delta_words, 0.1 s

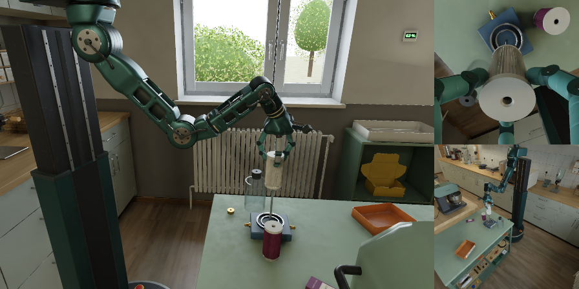R 193 352 799, 0 100 0, -92 0 -40, 49, tips 0 -32 152, 29 17 151, -29 17 152. Base. Camera 640, 0 35 94, 100 0 0

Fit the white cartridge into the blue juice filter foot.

R down 44 tipaway 0 close 15t500514495i481489492m519489492 B500500500
